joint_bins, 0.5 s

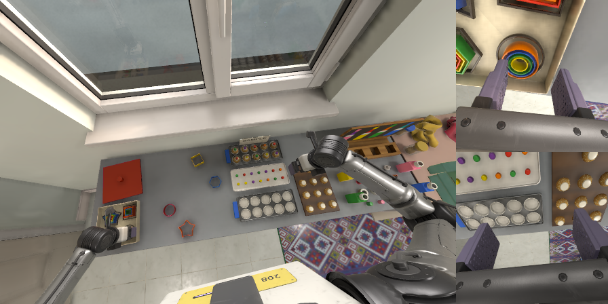R joints 1 60 -19 133 57 -98 46, 320 -339 235, 0 0 -100, 0 -100 0, 94. L joints -33 56 -7 111 44 -66 21, 223 451 52, 0 0 -100, -3 -100 0, 56. Torso joints 495. Head -12 69. Camera 215 -11 839, 36 -7 -93, -20 -98 0

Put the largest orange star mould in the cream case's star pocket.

128 127 127 128 128 128 128 255 141 89 100 168 76 83 185 229 128 128 128
